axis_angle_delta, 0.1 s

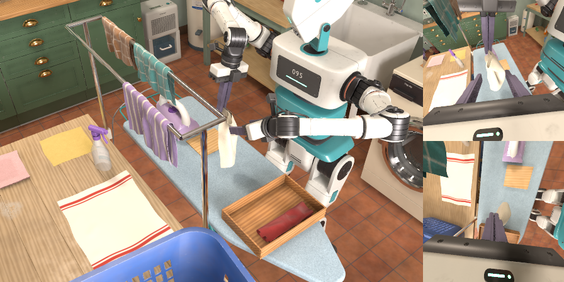R 458 -71 1192, 20 -2 -98, -98 8 -20, 2. L 472 53 1189, -14 -81 -57, -98 20 -4, 68. Base. Camera 1276 843 2102, -49 -58 -66, -76 65 -1

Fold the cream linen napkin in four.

right position: 0.0 0.0 0.0; rotation: 0.76 0.60 -0.24 0.1; gripper: 0.3
left position: 0.8 -1.3 0.2; rotation: 0.06 0.34 -0.94 3.2; gripper: 6.4
base: 0.0 0.0 0.0
